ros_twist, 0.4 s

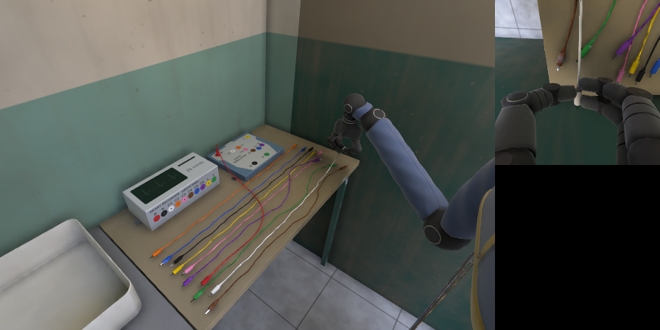R 580 -621 72, 7 -23 -97, 99 -9 9, 3, tips 0 -13 158, 15 11 160, -15 15 160. Base. Camera 309 453 778, 48 -64 -60, -81 -59 -2

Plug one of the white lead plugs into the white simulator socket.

twist: {linear: {x: 0.149, y: 0.090, z: 0.111}, angular: {x: -0.28, y: -0.80, z: -0.35}}
gripper: {position: 0.000}
thumb: {thumb_x: 0.000, thumb_y: 0.007, thumb_z: -0.004}
index: {index_x: 0.000, index_y: -0.006, index_z: -0.002}
middle: {middle_x: 0.000, middle_y: -0.006, middle_z: -0.002}
cmd_vel: {linear: {x: 0.000, y: 0.000}, angular: {z: 0.000}}
